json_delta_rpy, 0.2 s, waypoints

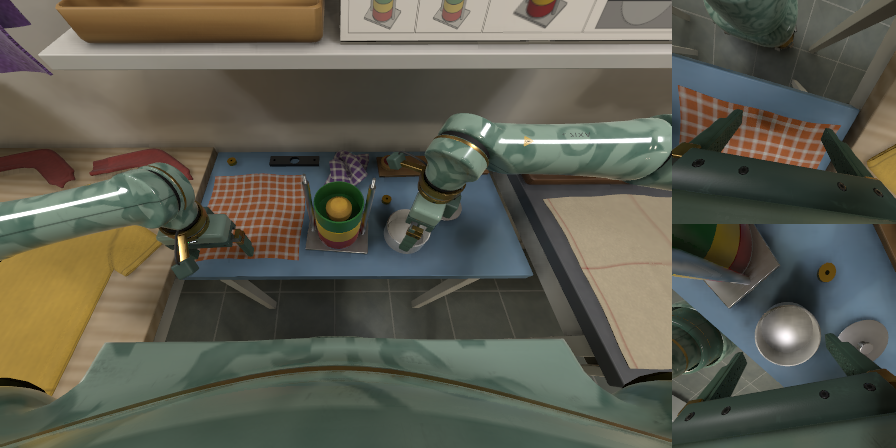R 394 -172 81, 0 0 -100, 89 -46 0, 110. L 345 249 46, -1 0 -100, -5 100 0, 110. Base. Camera 160 0 506, 48 0 -88, -1 -100 0

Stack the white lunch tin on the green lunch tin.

{"right": {"position": {"x": 6.3, "y": 1.0, "z": -8.0}, "rotation": {"roll": 0.3, "pitch": 0.0, "yaw": 0.7}}, "left": {"position": {"x": -0.2, "y": 0.2, "z": 0.2}, "rotation": {"roll": 0.2, "pitch": -0.5, "yaw": -0.3}}, "base": {"forward": -0.4, "left": 0.0, "turn_left": 0.0}}
